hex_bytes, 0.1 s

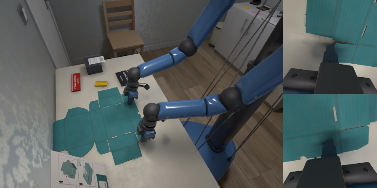R -60 809 682, -13 99 -4, -33 0 94, 0. L 23 793 421, -13 99 -5, -33 0 95, 0. Base. Camera 825, 1 73 68, 100 -1 0

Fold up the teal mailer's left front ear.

800800800800800800FFF81B85A787800800800FF2800800800
